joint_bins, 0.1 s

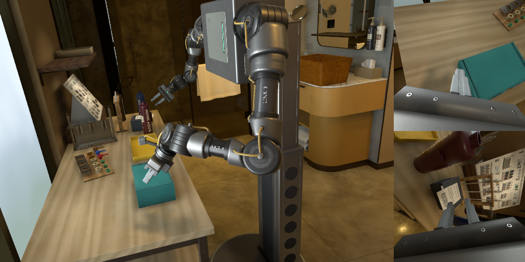R joints -41 81 -36 69 46 8 12, 310 -775 167, 83 -15 -53, 52 -9 85, 26. L joints 12 27 -36 113 -42 -59 57, 468 131 127, 52 -31 -79, -53 -84 -2, 0. Torso joints 919. Base. Camera 501 1094 641, -22 -91 -35, -96 26 -9

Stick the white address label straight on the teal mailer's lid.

130 127 128 125 126 130 128 61 130 127 129 127 121 128 133 0 128 128 128 128
